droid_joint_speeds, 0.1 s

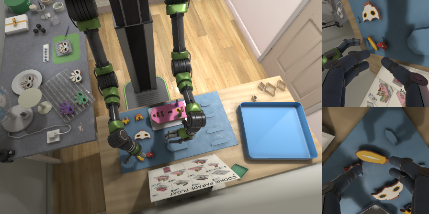R joints -2 31 69 30 -73 128, 703 -146 86, 2 -2 -100, -62 -79 0, 47, tips 0 -32 145, 12 32 146, -12 32 146. L joints -4 34 71 12 -90 -101, 687 48 153, -1 -77 -63, 38 58 -72, 20, tips 0 19 146, 12 -18 147, -12 -18 147. Torso joints 703. Base. Camera 904 -37 1172, -38 8 -92, 23 97 -1

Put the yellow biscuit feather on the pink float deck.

[0.05, 0.04, -0.06, 0.24, -0.34, -0.70, 0.70, 0.000, 0.000, 0.000, 0.000, 0.000, 0.000, 0.000, 0.000, 0.000, 0.00, 0.00, 0.00, 0.02, 0.00, -0.02, 0.84, 0.000, 0.000, 0.000, 0.000, 0.000, 0.000, 0.000, 0.000, 0.000, 0.000, 0.000, 0.000, 0.00]
